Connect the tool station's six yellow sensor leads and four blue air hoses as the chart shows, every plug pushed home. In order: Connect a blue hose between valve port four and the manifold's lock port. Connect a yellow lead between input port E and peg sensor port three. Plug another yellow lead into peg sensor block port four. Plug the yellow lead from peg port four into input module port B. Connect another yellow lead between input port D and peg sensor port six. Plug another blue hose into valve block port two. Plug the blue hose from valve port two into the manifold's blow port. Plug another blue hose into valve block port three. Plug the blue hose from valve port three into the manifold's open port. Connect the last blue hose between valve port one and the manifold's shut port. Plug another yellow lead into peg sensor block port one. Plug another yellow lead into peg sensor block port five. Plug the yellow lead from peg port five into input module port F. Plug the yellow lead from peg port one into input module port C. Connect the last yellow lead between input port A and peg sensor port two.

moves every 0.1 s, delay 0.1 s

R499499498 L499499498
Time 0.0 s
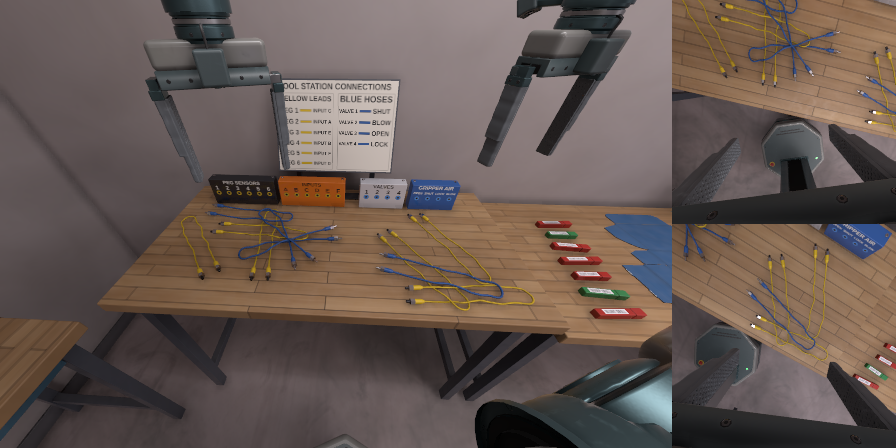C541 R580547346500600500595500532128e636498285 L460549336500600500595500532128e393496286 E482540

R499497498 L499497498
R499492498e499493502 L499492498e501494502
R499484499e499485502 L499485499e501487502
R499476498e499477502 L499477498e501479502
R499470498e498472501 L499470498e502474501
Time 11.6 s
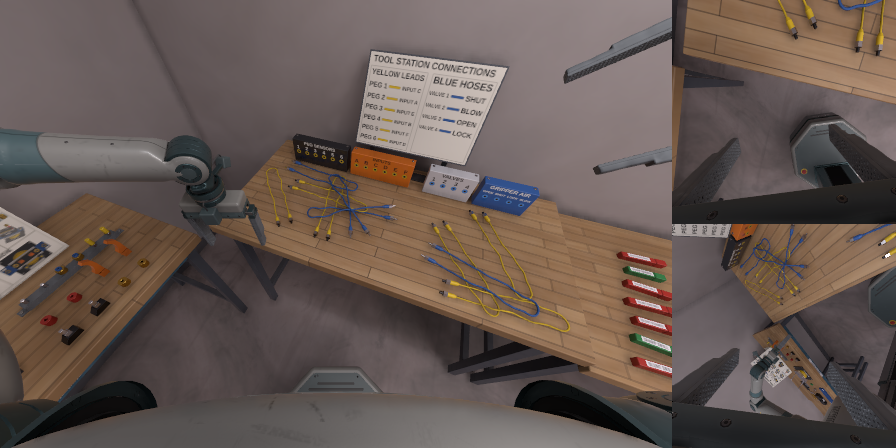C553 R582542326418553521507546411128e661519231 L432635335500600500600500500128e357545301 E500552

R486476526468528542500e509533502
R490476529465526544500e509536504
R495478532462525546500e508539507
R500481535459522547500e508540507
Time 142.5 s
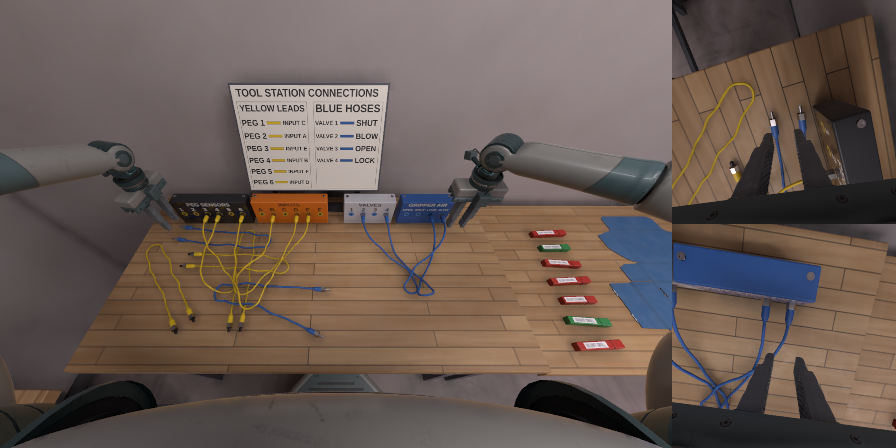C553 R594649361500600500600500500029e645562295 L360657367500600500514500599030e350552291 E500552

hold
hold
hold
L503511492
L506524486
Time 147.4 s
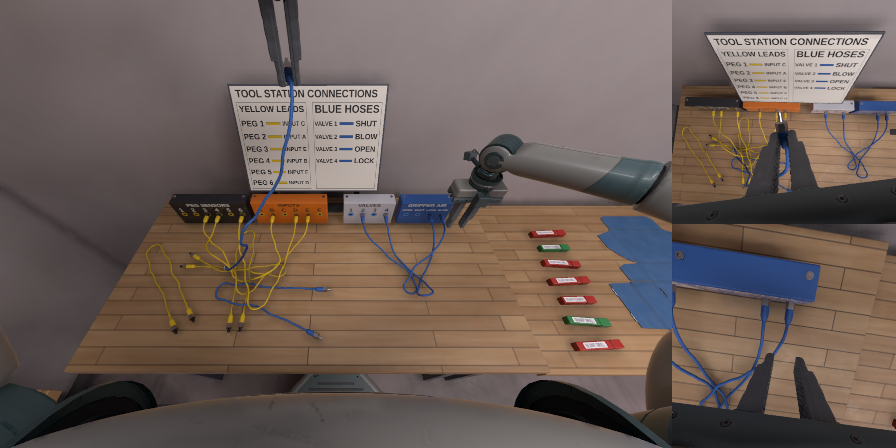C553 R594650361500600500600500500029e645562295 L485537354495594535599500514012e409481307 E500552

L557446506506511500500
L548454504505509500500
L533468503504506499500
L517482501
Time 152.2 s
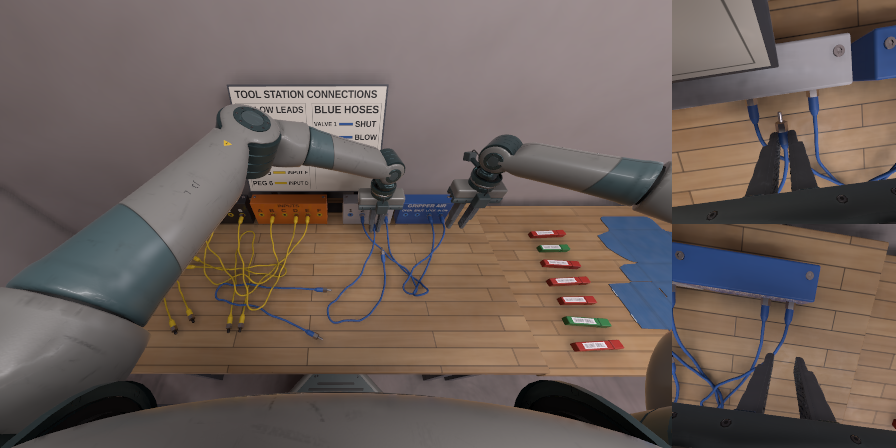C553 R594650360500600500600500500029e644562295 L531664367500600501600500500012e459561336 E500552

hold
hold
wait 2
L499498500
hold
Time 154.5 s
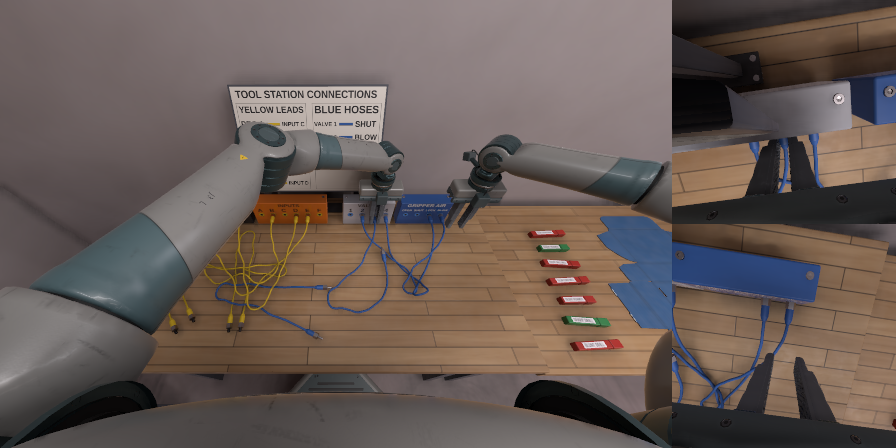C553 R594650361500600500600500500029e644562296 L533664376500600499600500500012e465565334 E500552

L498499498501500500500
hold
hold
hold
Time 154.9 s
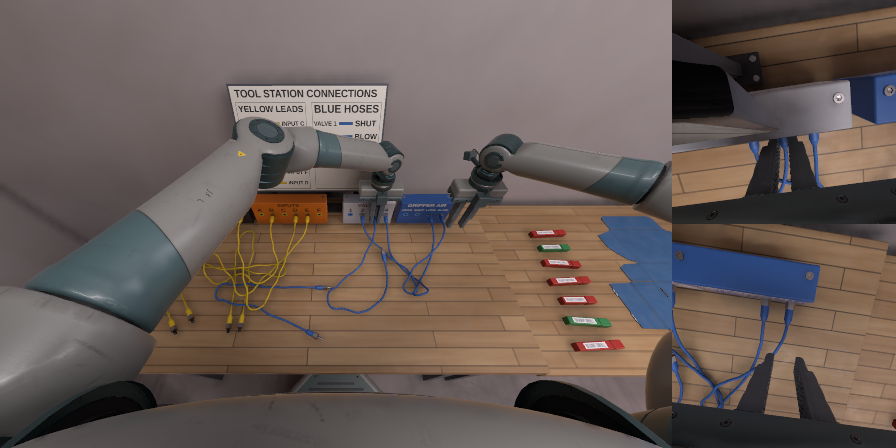C553 R593650360500600500600500500029e644562295 L532664376500600500600500500012e464564334 E500552

L499499498500500500518
hold
hold
L499498499
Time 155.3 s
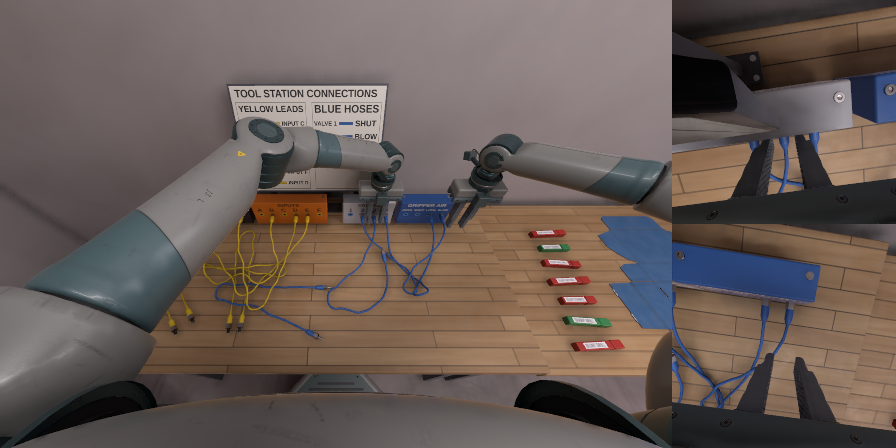C553 R594649360500600500600500500029e644562295 L533664376500600500600500500030e464564335 E500552

L498493494
R498499499 L497484484
R491500496500499500500 L487474475
R479501492 L471467468
R464503488501498500500 L452469470e445464510
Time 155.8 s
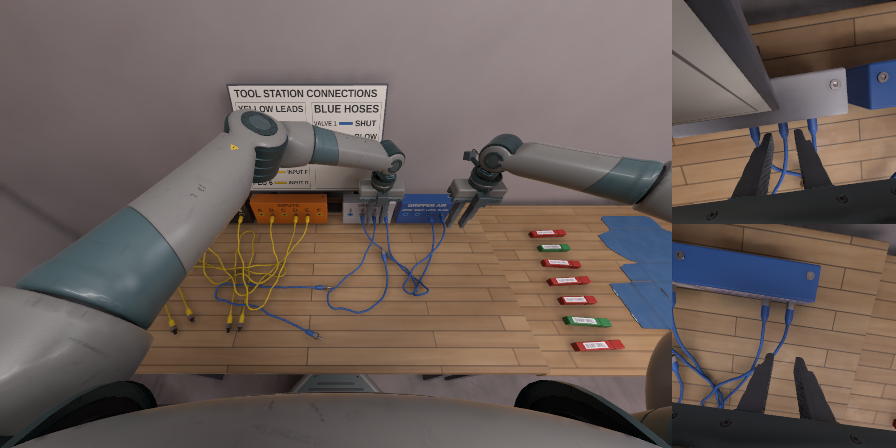C553 R592650360500600500600500500029e643562296 L530659371500600500600500500030e456557337 E500552

R452505485501497500500 L435477477
R445507483500497500500 L424487485e432477503
R443508482500497500500 L420493490e431483499
R443508482500497500500 L419494493
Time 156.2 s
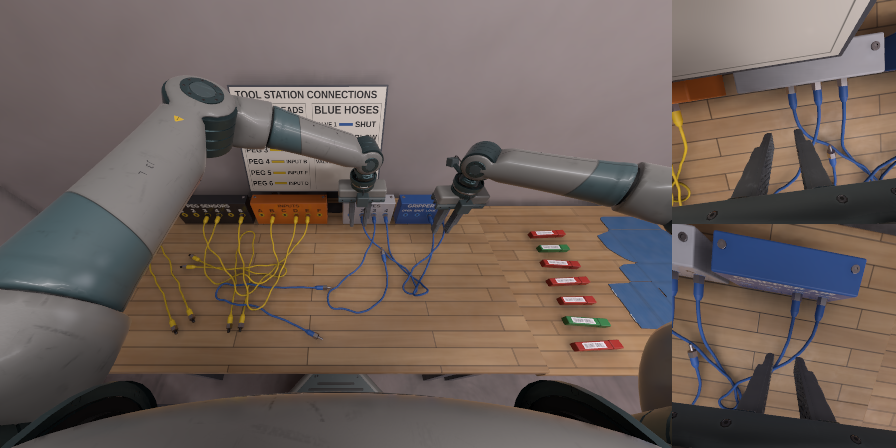C553 R577652356500600500600500503029e638565302 L510653364500600501600500500030e434547338 E500552

R443507482500496500500 L419494493
R442507481500496501500 L419494492
R442507481500496501500e467511528 L420495492e433491483
R448506483 L428496493e442492482
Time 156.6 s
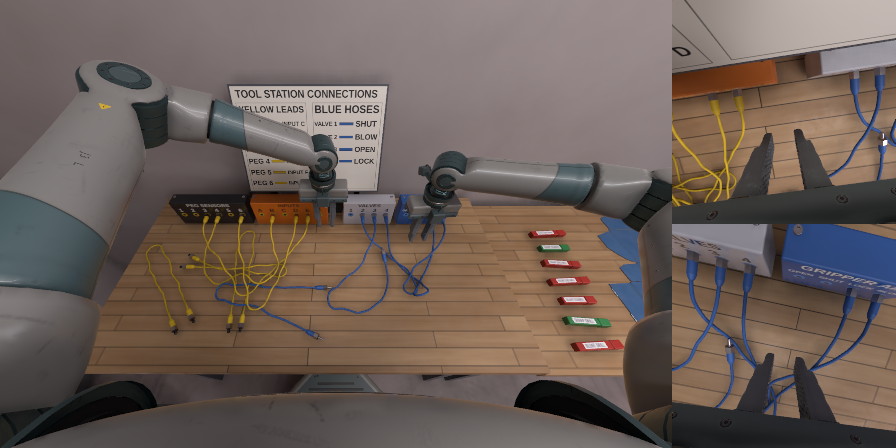C553 R558655350500600500600500508029e629569310 L484651362501600501600499500030e410543334 E500552

R457505486500498500500 L441496495e453494483
R471504490 L459497495e469499488
R484502494 L478498497e483500493
L491498498
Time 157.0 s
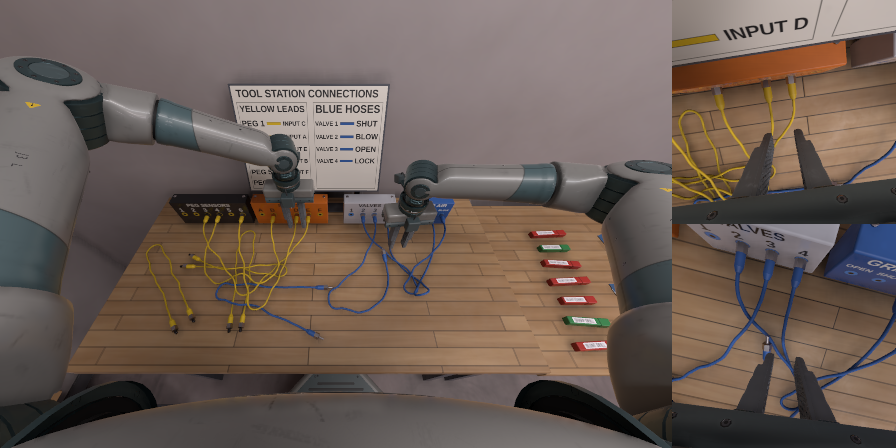C553 R545657346500600500600500510029e623571316 L466650360501600500600499500030e397541329 E500552

hold
hold
hold
hold
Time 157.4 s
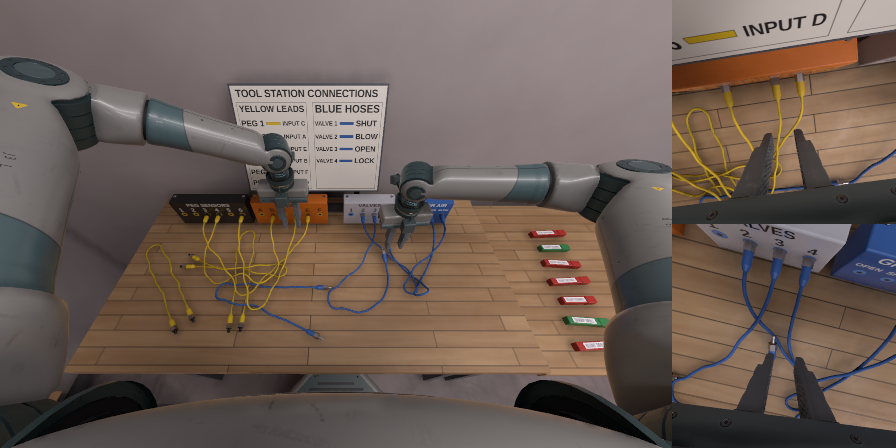C553 R544657345500600500600500510029e622571316 L464649360500600500600500500030e396541329 E500552

hold
hold
L501500498
hold
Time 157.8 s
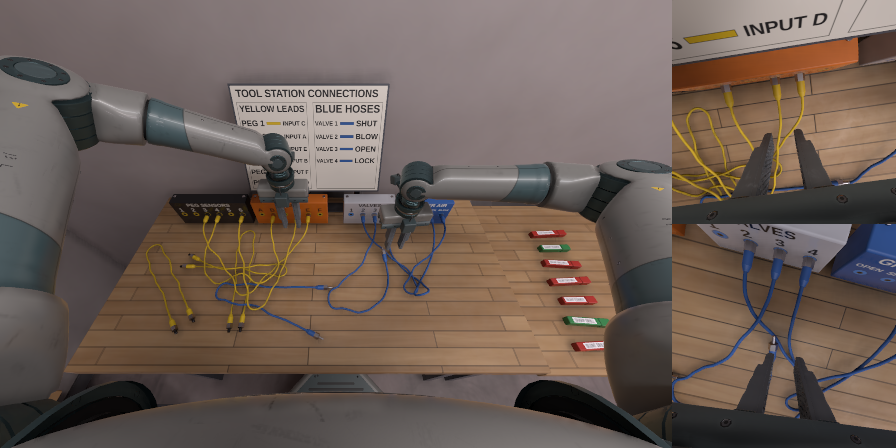C553 R544657345500600500600500510029e622571316 L464649360500600500600500500030e396541329 E500552

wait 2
L499499499
hold
R499500498501499500495
R494507493507499501500
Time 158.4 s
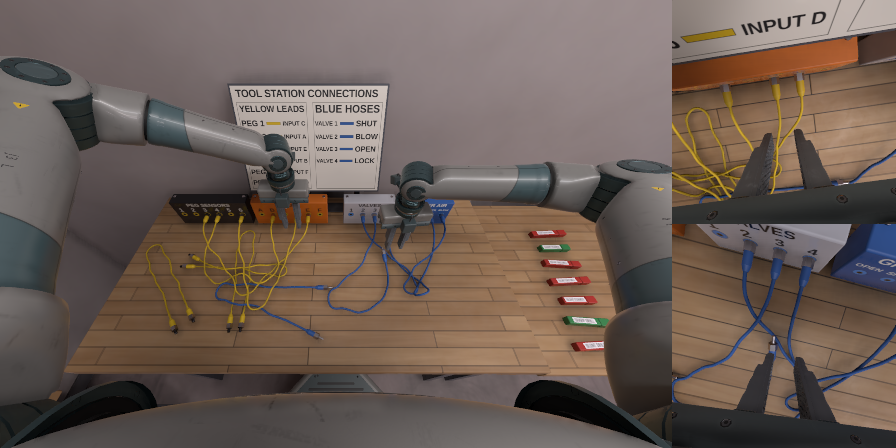C553 R544657345500600500600500510027e622571316 L464650360500600500600500500030e396541329 E500552

R488515487513499501500 L500499499
R485524486516499502500
R486529489514499502500
R490530494509499501500
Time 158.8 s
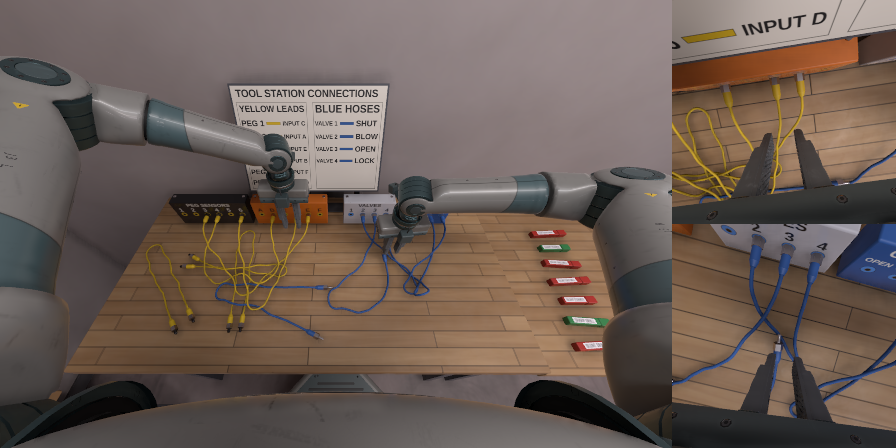C553 R541663342499599514599500511024e622578315 L464650360500600500600500500030e396541329 E500552

R494527499
R498518501502500500500
hold
hold
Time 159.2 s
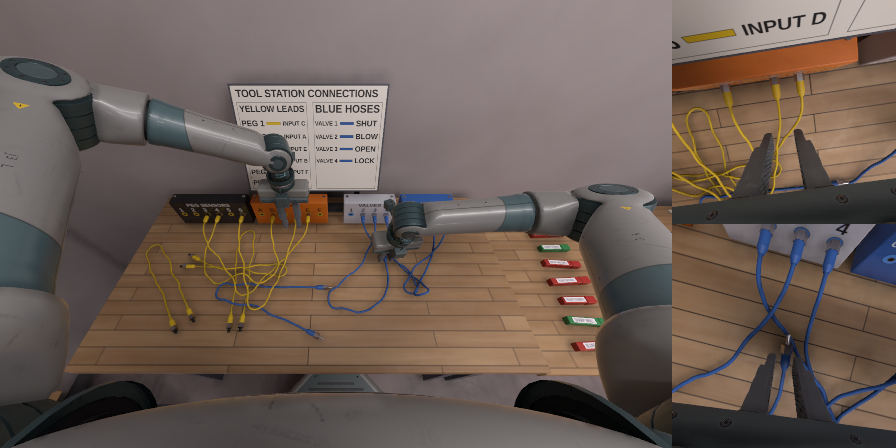C553 R539671342498598519599500512024e621583314 L464650360500600500600500500030e396541329 E500552

hold
hold
hold
R499499500500500500476
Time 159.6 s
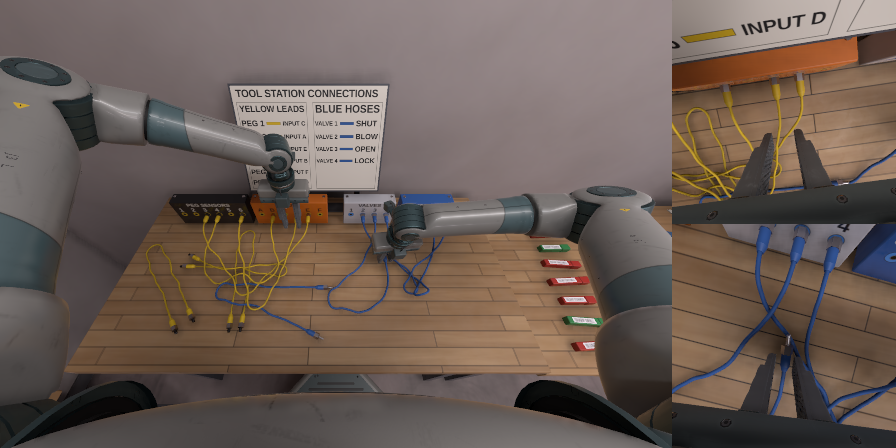C553 R539671342498598519599500512024e621583314 L464650360500600500600500500030e396541329 E500552

hold
hold
R500499499
R500492498498500500500
R500478497494500500500
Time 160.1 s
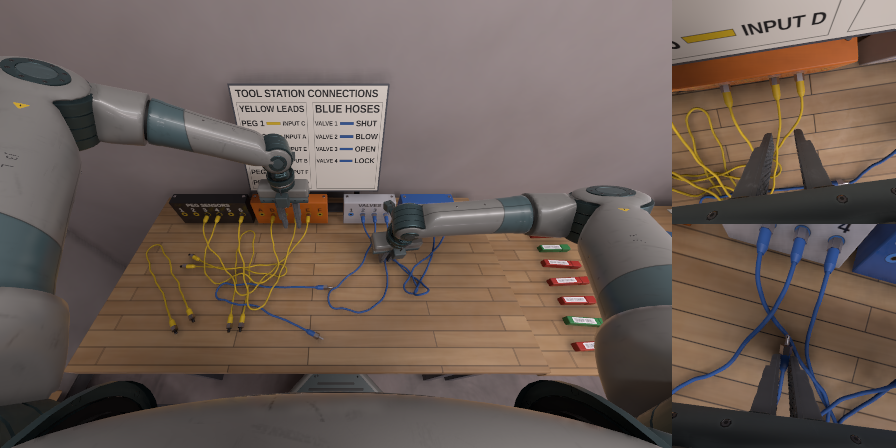C553 R539671342498598519599500512012e621583314 L464650360500600500600500500030e396541329 E500552

R502460497489500499500e500470510
R505443498485501498500e501459512
R514434505485502498500e505455508
R526434515489504499500e514456499
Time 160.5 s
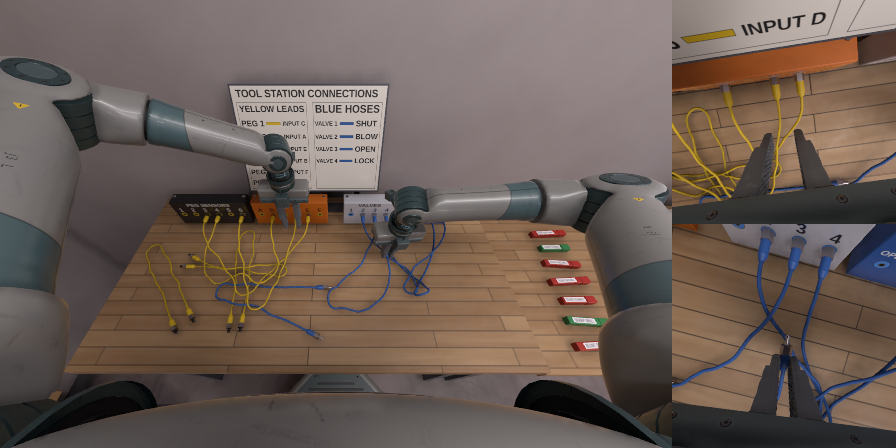C553 R540658342499600508599500511012e621571317 L464650360500600500600500500030e396541329 E500552

R540445527494506500500
R552462536498507500500
R553487541500506500500
R546514542501505500500
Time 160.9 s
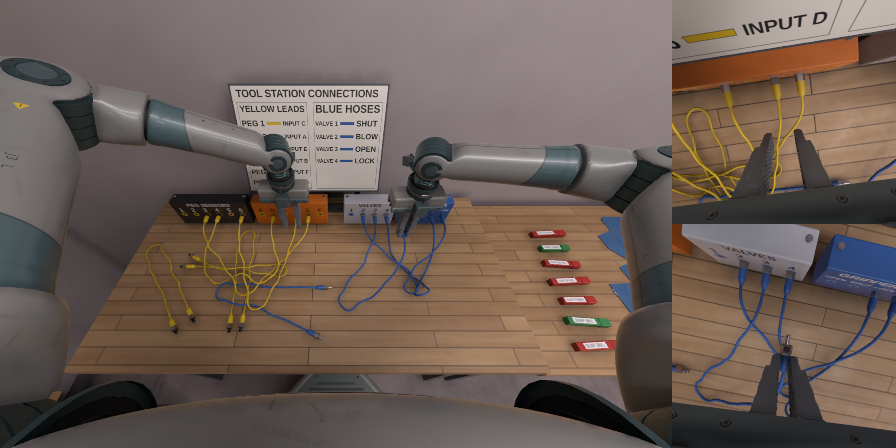C553 R553641351499600500600501505012e630562312 L464650360500600500600500500030e396541329 E500552

R532536538501504499500
R517549531
R506550523502501499500e486523508
R501545516
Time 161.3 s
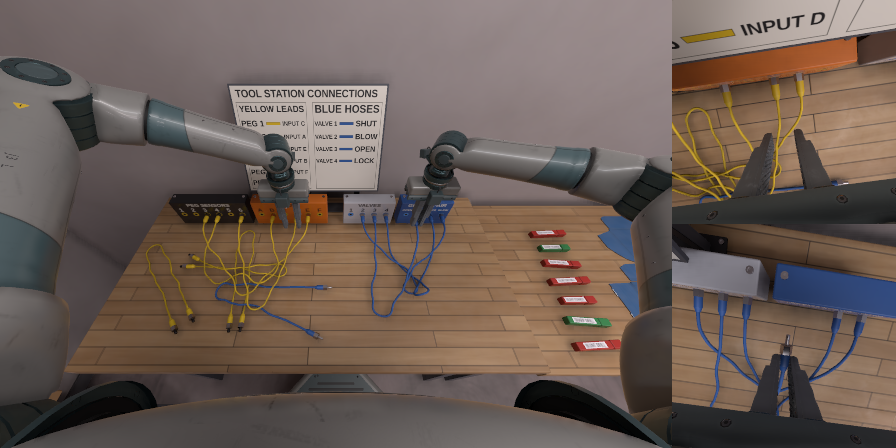C553 R564653363499600500600501500012e628568312 L464650360500600500600500500030e396541329 E500552

R499533510
R499518505
hold
hold
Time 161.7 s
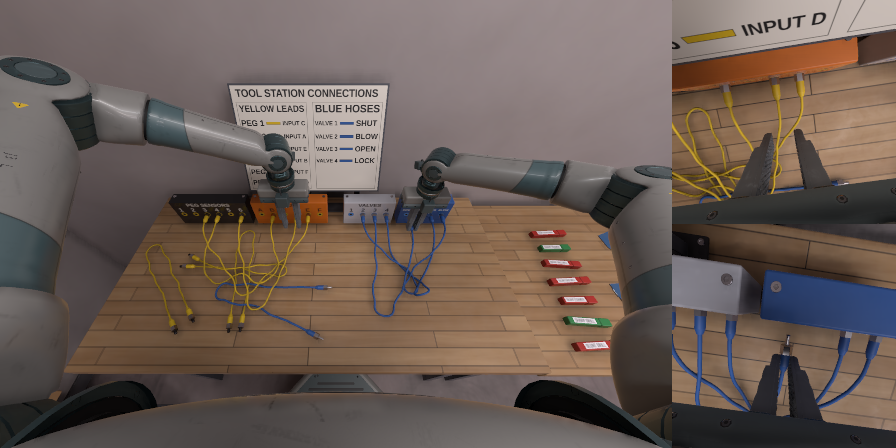C553 R564663367500600501600500500012e626572313 L464649360500600500600500500030e396541329 E500552

hold
hold
R496500503
R494500508501500500500
R494500512
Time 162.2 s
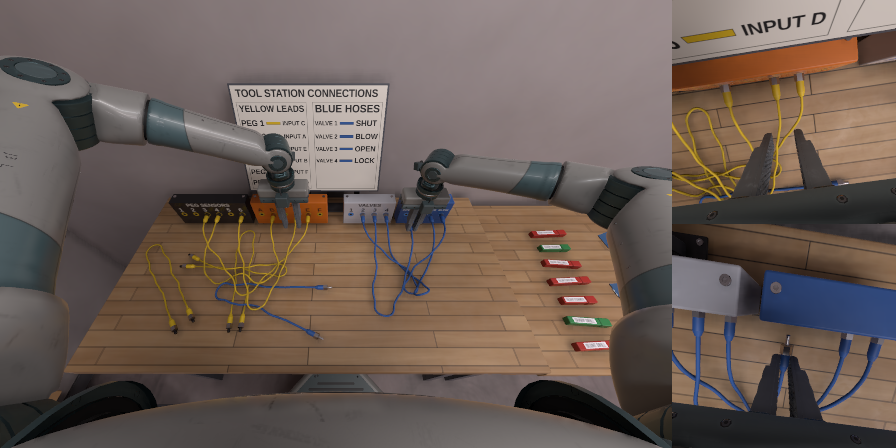C553 R563664368500600501600500500012e625572314 L464649360500600500600500500030e396541329 E500552

R496499513
R499498513
R499498512
R500498509
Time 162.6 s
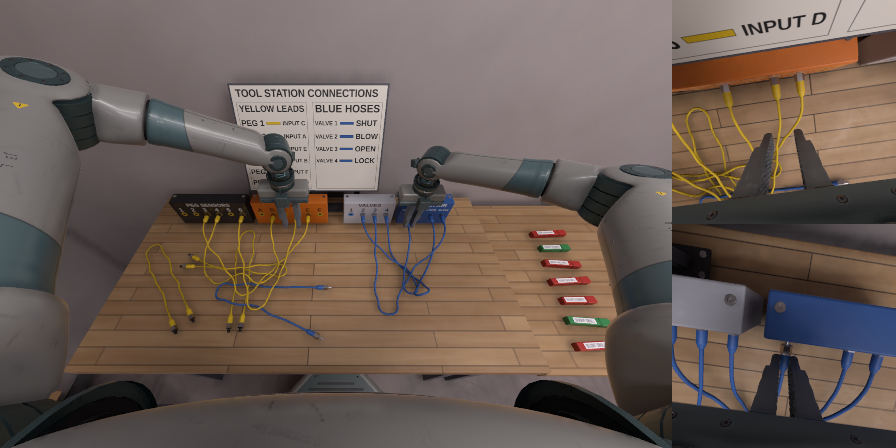C553 R562664372500600501600500500012e623573315 L464649360500600500600500500030e396541329 E500552

hold
R500499508
R500499508503500500500
hold
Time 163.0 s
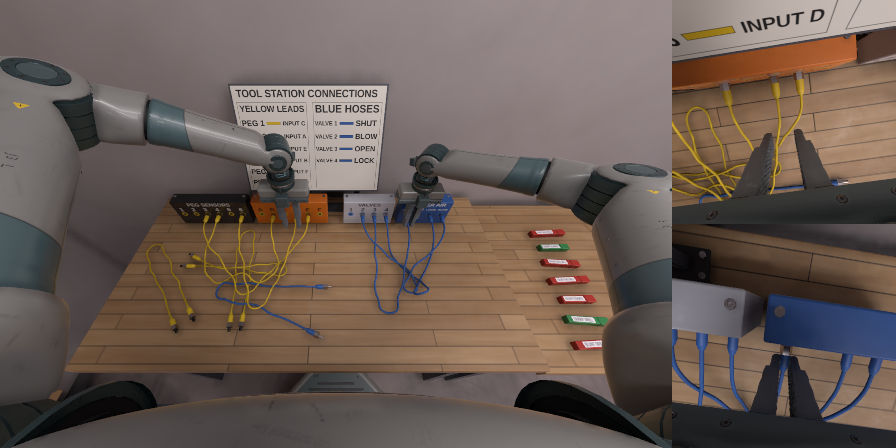C553 R562664373500600500600500500012e622573317 L464649361500600500600500500030e396541330 E500552

hold
R500499501
R500499496
R500498494502500500500
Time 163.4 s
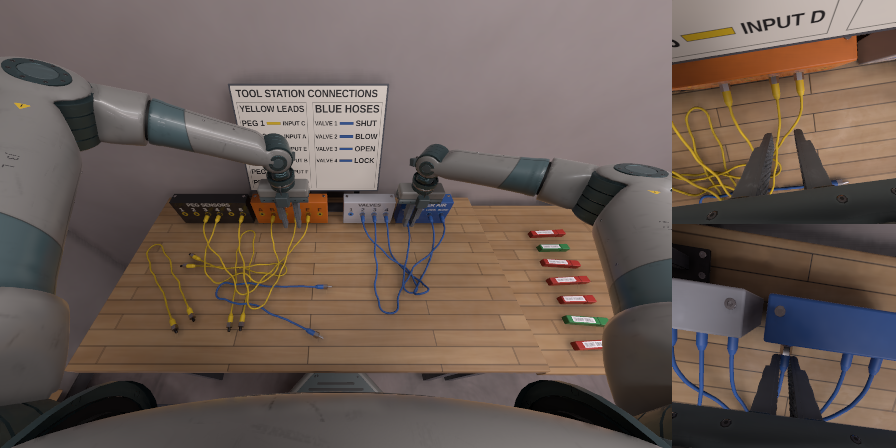C553 R562664373500600502600500500012e622573316 L464650361500600500600500500030e396541329 E500552

R500496495
R500496497
R499496500
R499498504
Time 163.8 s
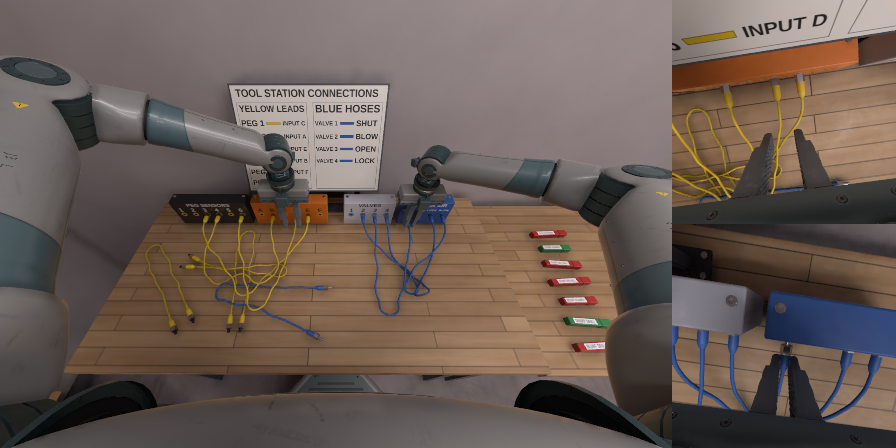C553 R562663371500600502600500500012e624572315 L464649360500600500600500500030e396540329 E500552

R499499507
R500499507
hold
hold
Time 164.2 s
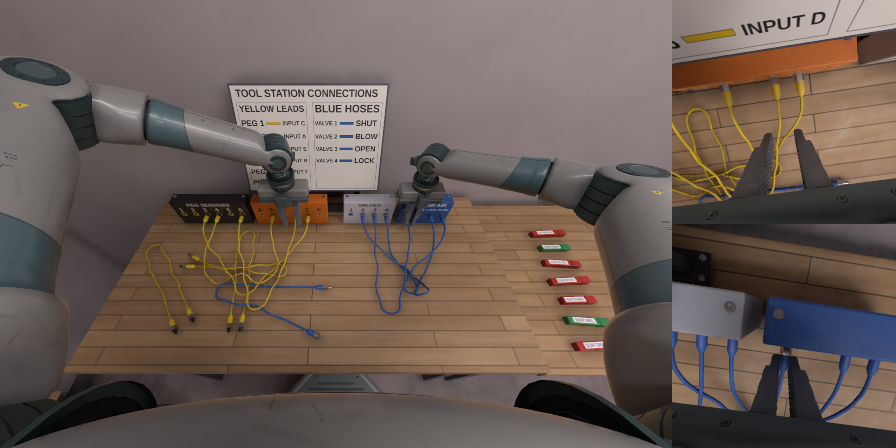C553 R562663373500600501600500500012e622573316 L464649360500600500600500500030e396541329 E500552

hold
R499498506
R499499511
R499499515
R499499515
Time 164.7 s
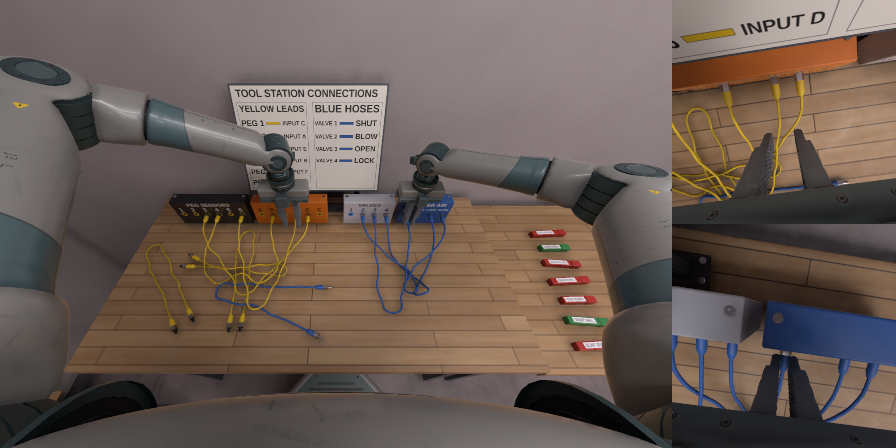C553 R562663375500600500600500500012e621573317 L464649360500600500600500500030e396541329 E500552

R499499515e492498506
R500499513
R500499506
R500499498
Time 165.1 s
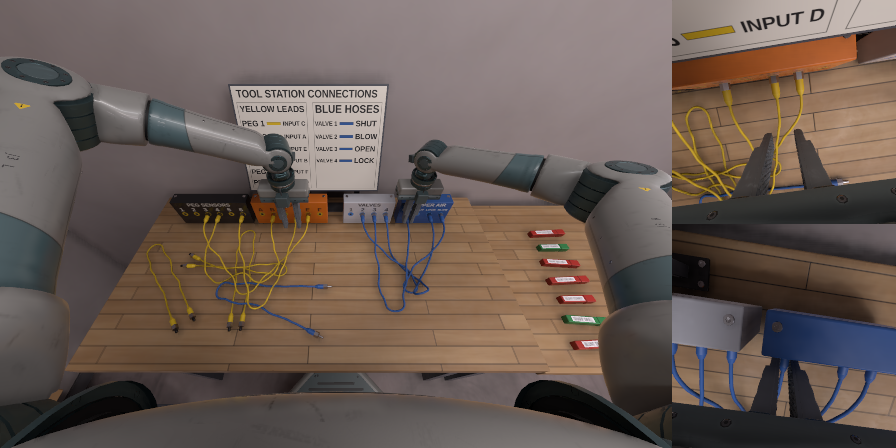C553 R562663377500600499600500500012e619573319 L464650361500600500600500500030e396541330 E500552

R499499497
R499499497
hold
hold
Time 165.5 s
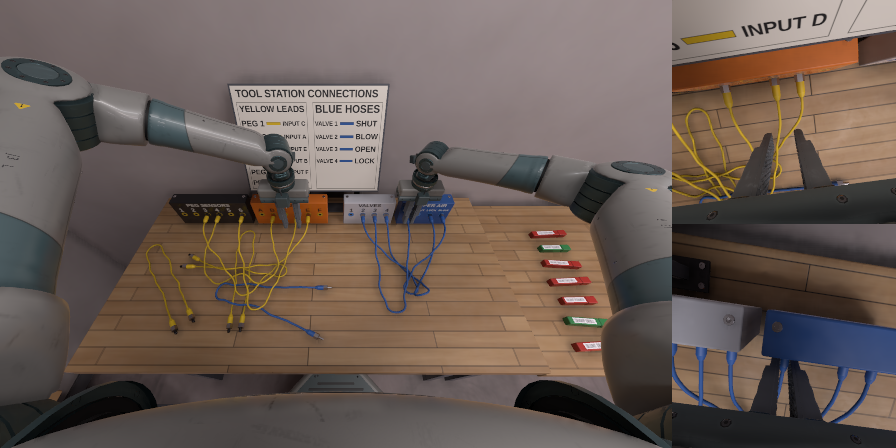C553 R563663375500600501600500500012e621572317 L464650360500600500600500500030e396541329 E500552

R499498498501500500518
hold
hold
R500499499
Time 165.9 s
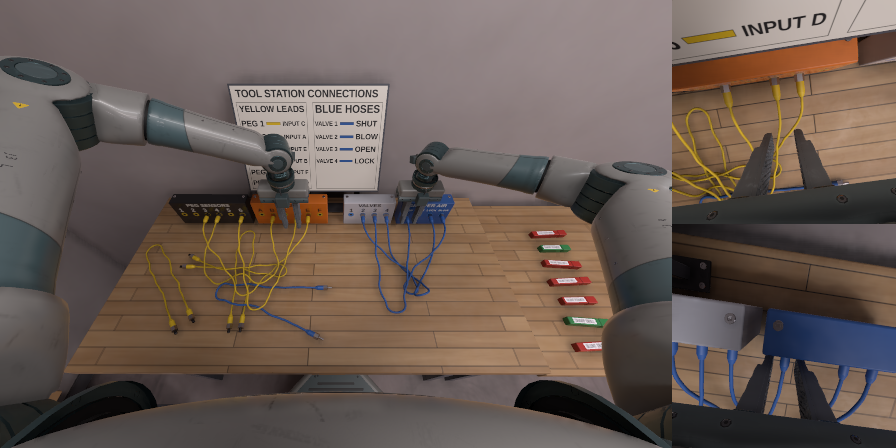C553 R562663375500600502600500500030e621572316 L464650360500600500600500500030e396541329 E500552

R500498497500499500500
R500489488499498500500
R499478476499494500500 L501500497500502500500
R499471463499480500500 L504500492500508500500
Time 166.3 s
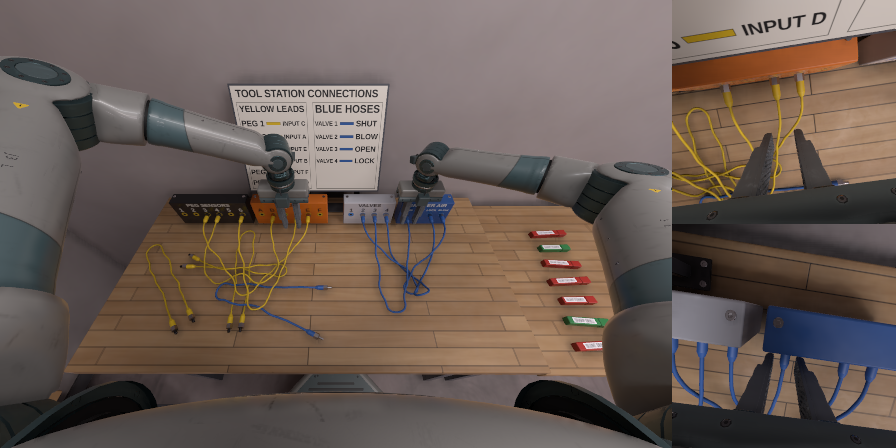C553 R562662373500600502600500502030e623571315 L464650360500600500600500500030e396541328 E500552

R498471456498463500500e519483488 L508501487500514500500
R498479458498450499500e516484490 L510502483500519500500
R497488464499442499500e511487493 L512503481500522500500
R497495470499439500500 L512504481500523500500
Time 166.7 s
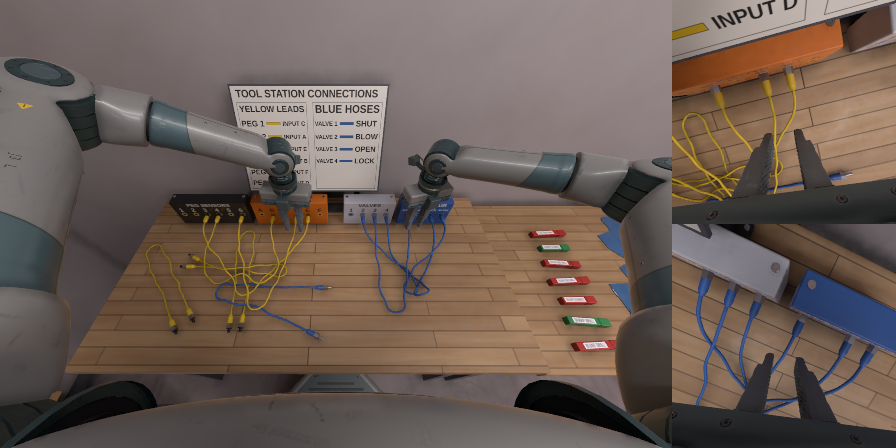C553 R562653361500600501591500542030e630565312 L467650356500600500599500484030e398541330 E500552

R497497473499438500500 L512503480500524500500
R497497473499438500500 L512503480500524500500
R497497472500437500500 L512503479500524500500e510500504
R497497472500437500500e505494496 L512503479500523500500
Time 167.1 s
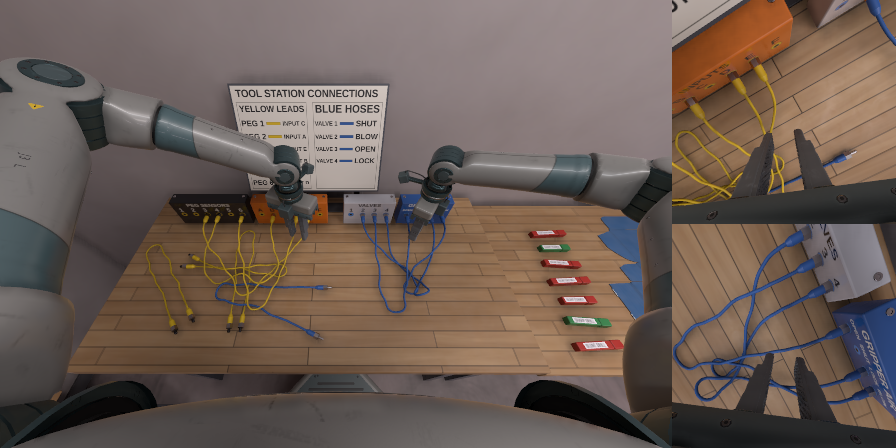C553 R561652352500600500540500592030e632564309 L471652350500600500590500457030e400542331 E500552

R497497473500438500500e504493497 L512503480500523500500
R497497473500438500500e504492497 L513503480500523500500
R496497474500438500500e503492498 L513503480500524500500
R496497473500438500500 L513503480500524500500
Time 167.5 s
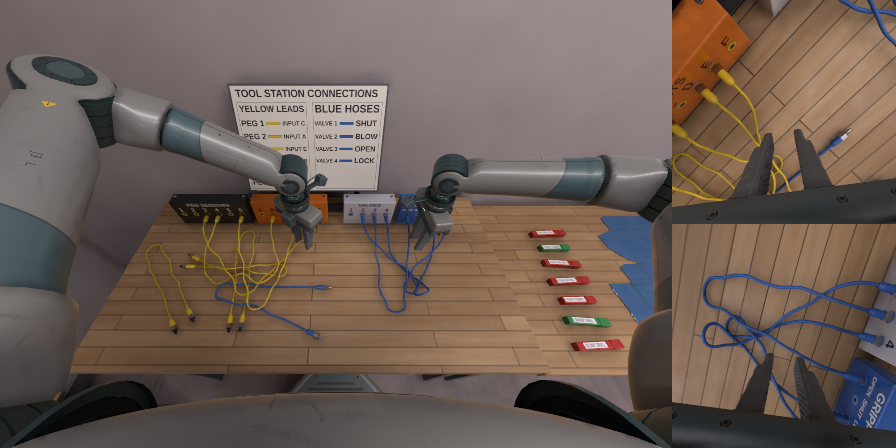C553 R560652343500600500469500595030e635561307 L475653344499600500576500435030e404541332 E500552

R496497473500438500500 L512503480500524499500
R497497473500438500500 L512503480500523499500
R497497474500437500500 L512503479500523500500
R497497473500437500500e501492499 L512503480500523500500
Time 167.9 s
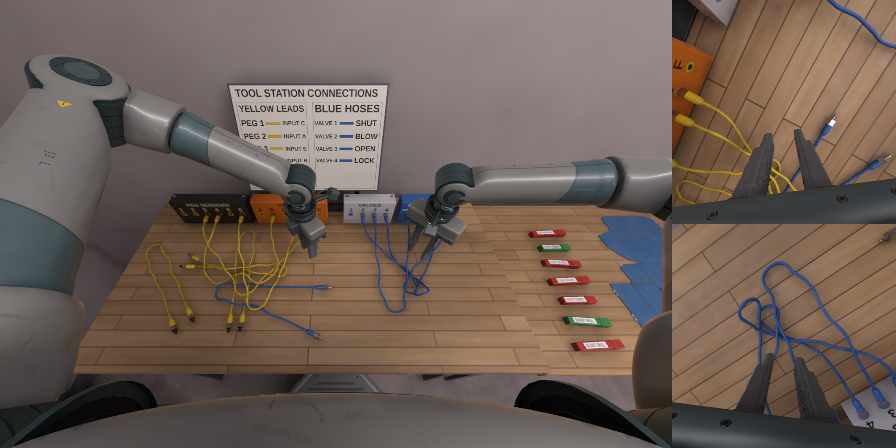C553 R559651334500600500414499551030e636559306 L480654337500600500555500416030e408542333 E500552

R496497473500437500500e499490501 L512503479500524500500
R496497473500438500500 L512503480500524500500
R496497473500438500500 L512504479500523500500
R497497473500439500500 L512504480500523500500e519500504
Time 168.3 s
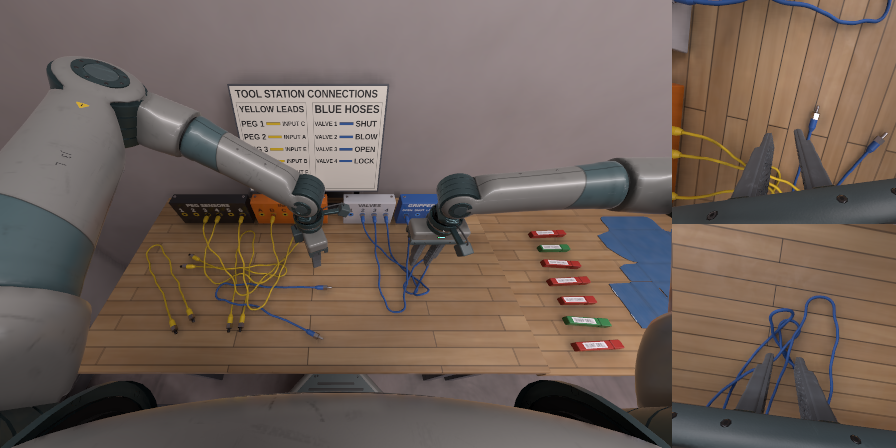C553 R558651326500600500402500480030e636556306 L484656331500600500530500404030e413543335 E500552

R497498474500440500500 L512503481500522500500
R497498478500448500500e498493502 L510502483500520500500
R497498482500459500500 L508501486500515500500
R498498488500475500500 L504501491500510499500
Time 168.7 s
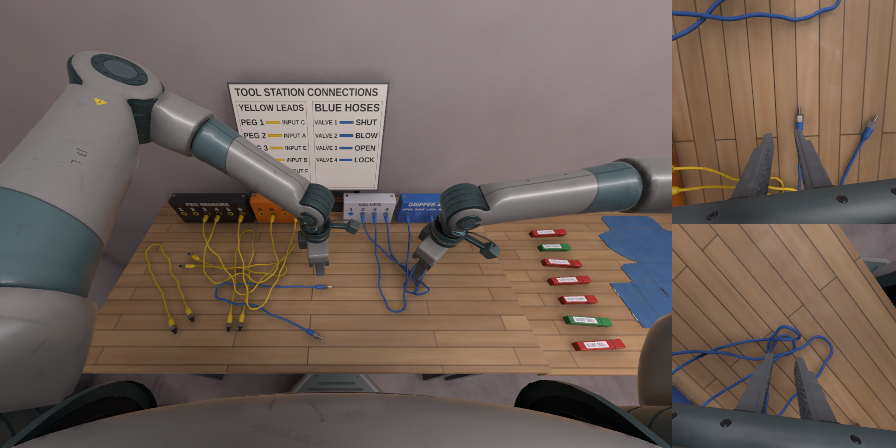C553 R557650318500600501435500424030e636554306 L488656325499600500505500400030e419542336 E500552

hold
R499499498500496499500
L499499499500500500500
R499499499
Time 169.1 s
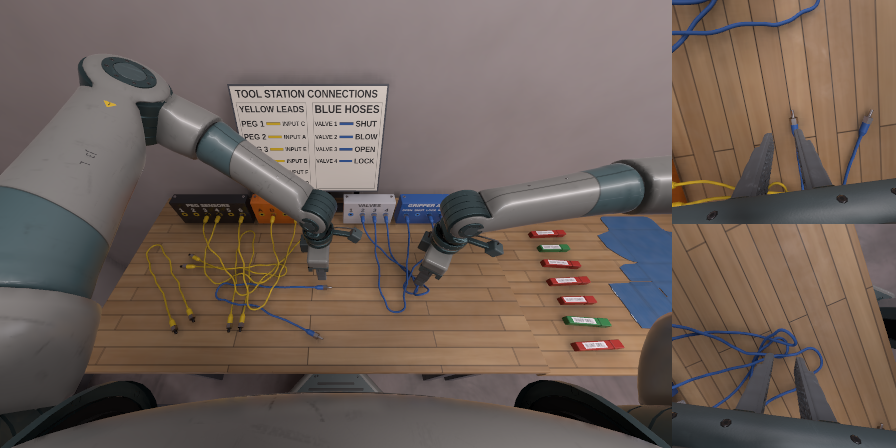C553 R557650316500600500448500415030e636554306 L489657324500600500499500400030e420543336 E500552

R499499499500500500500
L497506496
L492517490500501500500
L488530485
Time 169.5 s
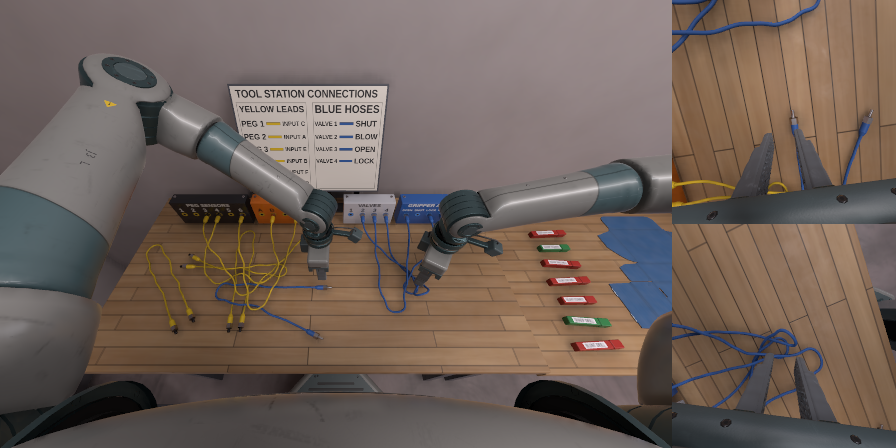C553 R557650316500600500448500415030e636554306 L489658323500600500499500400030e420544337 E500552

L488538485
L491539488e490545498
L494535493e490546496
L497526496
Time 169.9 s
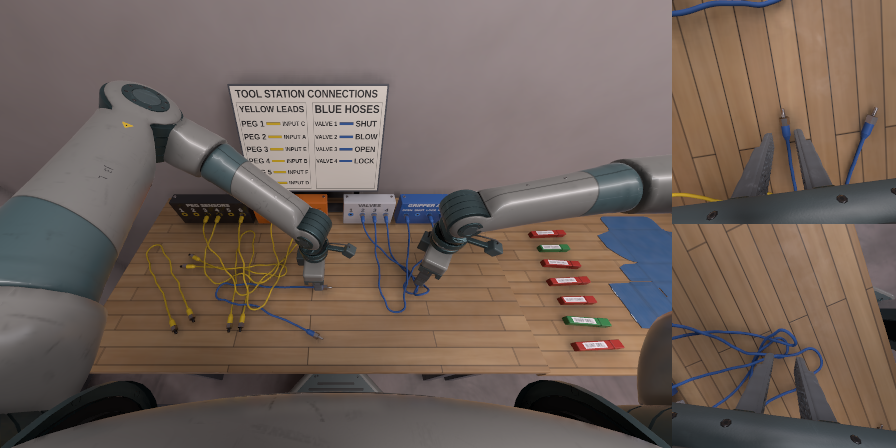C553 R557650316500600500448500415030e636554306 L486670319500600500498500400030e417557336 E500552

L498515498
hold
hold
hold
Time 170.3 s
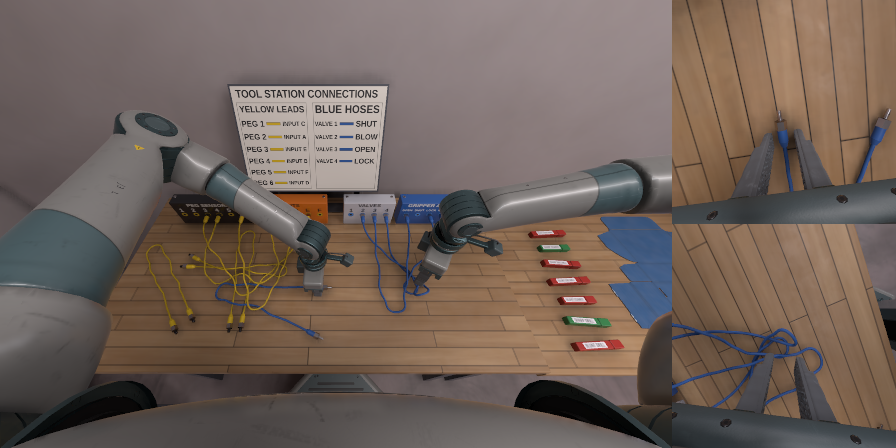C553 R557650316500600500448500415030e636554306 L485676319500600500498500400030e416562336 E500552

hold
L499499499500501500470
hold
hold
hold
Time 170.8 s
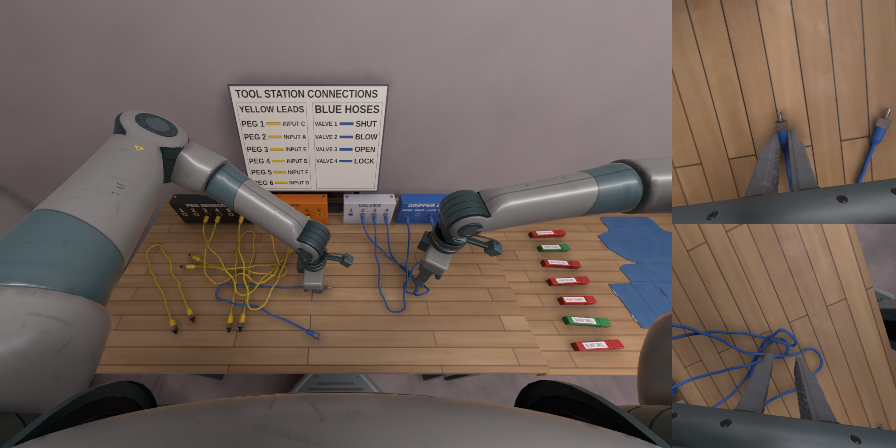C553 R557650316500600500448500415030e636554306 L485676319500600500497500400012e416562336 E500552

L500492499
L500478499
R495499497 L497460501500498500500
R489499495 L492443504500495500500
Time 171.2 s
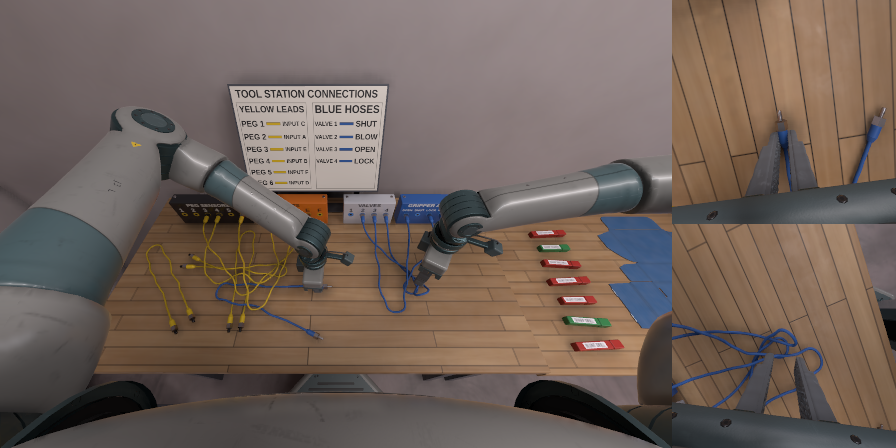C553 R557650316500600500448500415030e636554306 L485670319500600500498500400012e415558336 E500552

R474501489500499500500 L481442509500488500500e471452493
R454504482500498500500 L467452517500478500500
R437506476500497500500 L455469524499470500500
R427507473500497500500 L448483529499465500500
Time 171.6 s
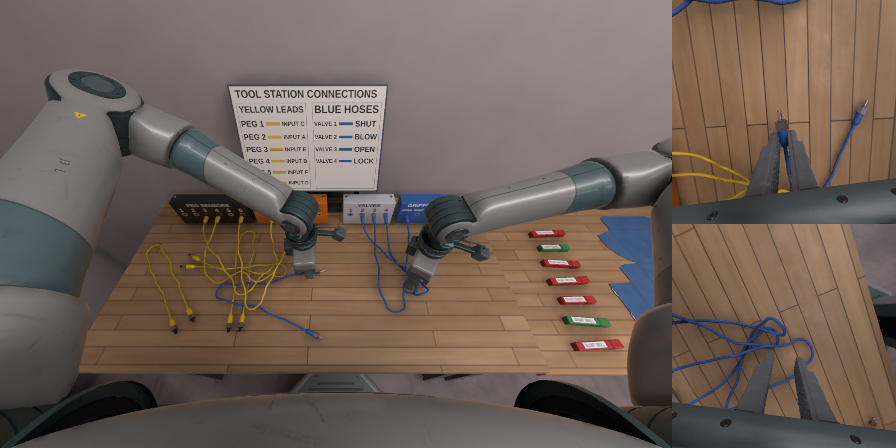C553 R545651312500600500449500414030e624557317 L476654324500600500519500402012e402544332 E500552

R424506471500497500500 L445491531500464500500
R424506470500497500500 L445493531500463500500
R425507469500497500500 L446494530501463501500e453495474
R425507470500497501500 L446494530500463501500e458495474
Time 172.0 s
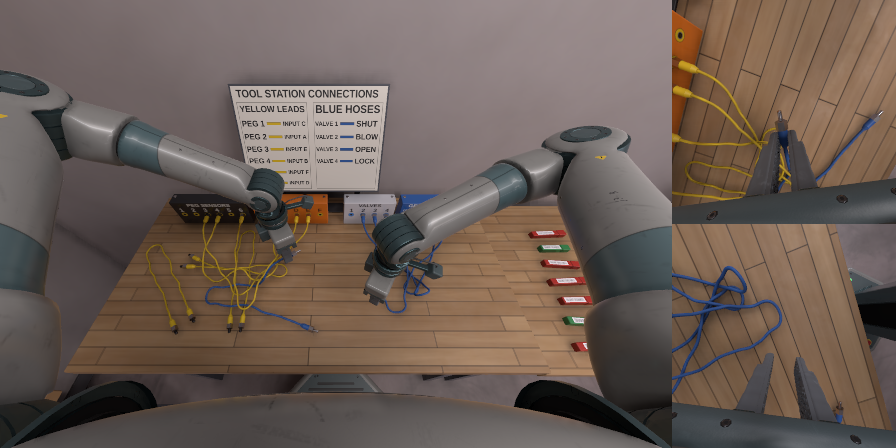C553 R520654302501600500452500412030e596566331 L459651334501600500558499418012e385543323 E500552

R426507471500497501500 L447494529500464501500e463496475
R427506471 L448493530500465501500e465498475
R434506474500498501500 L453494527501468501500e471499478
R446505477500498501500 L461495522501473501500e479500483
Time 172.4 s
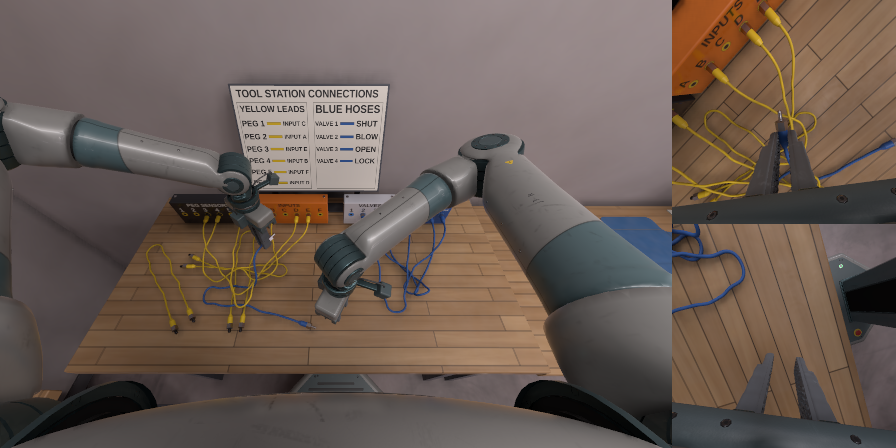C553 R496656293500600500455500411030e566573337 L441649345500600500586499448012e373541314 E500552

R463503484 L474496515500481501500e488500490
R481501490 L487497508
L496498503
hold
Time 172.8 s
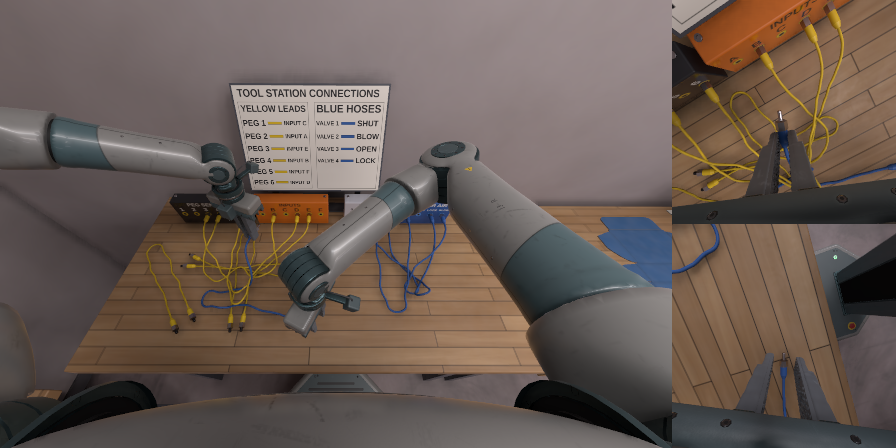C553 R487657289500600500456500410030e555576336 L435648349500600500593500463012e370541312 E500552

hold
R500499499
hold
hold
